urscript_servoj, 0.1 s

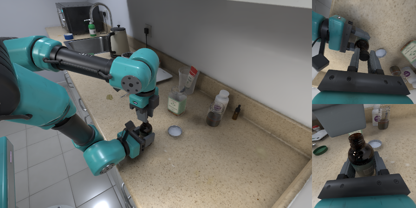R joints 0 36 130 -5 -66 161, 650 -256 48, 98 13 -14, 13 -99 1, 47. L joints -44 66 47 -15 81 158, 651 -249 137, 1 0 -100, 94 34 1, 24. Camera 421 -617 518, 48 64 -61, 81 -59 2
servoj([0.0070, 0.6349, 2.2632, -0.0869, -1.1548, 2.8024]) # right
rq_move(127) # right
servoj([-0.7644, 1.1538, 0.8244, -0.2575, 1.4125, 2.7585]) # left
rq_move(190) # left

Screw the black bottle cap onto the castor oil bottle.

servoj([0.0069, 0.6353, 2.2631, -0.0868, -1.1557, 2.8014]) # right
rq_move(154) # right
servoj([-0.7657, 1.1533, 0.8352, -0.2580, 1.3996, 2.7629]) # left
rq_move(254) # left
